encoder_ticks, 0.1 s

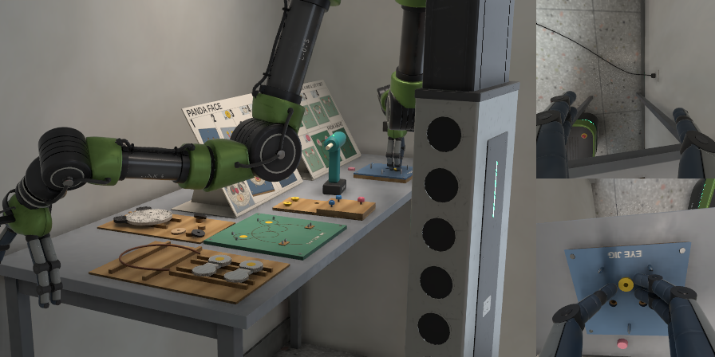R joints 59 11 84 -19 -55 -152, 327 -693 38, 1 -7 -100, -15 99 -7, 22, tips 0 -20 146, 12 19 146, -12 19 146. L joints 62 11 88 40 -72 112, 391 646 67, 12 12 -99, 99 -1 12, 126, tips 0 75 145, 12 -74 147, -12 -74 147. Torso joints 683. Base. Camera -563 1332 495, 55 -81 -23, -83 -56 0
2720,2171,3008,1837,1423,314,22,0,-20,146,12,19,146,-12,19,146,2753,2172,3050,2497,1228,3319,126,0,75,145,12,-74,147,-12,-74,147,683,0,0,2048

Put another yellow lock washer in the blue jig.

2720,2170,3017,1838,1415,311,24,0,-22,146,12,21,146,-12,21,146,2753,2172,3050,2497,1228,3319,126,0,75,145,12,-74,147,-12,-74,147,683,0,0,2048
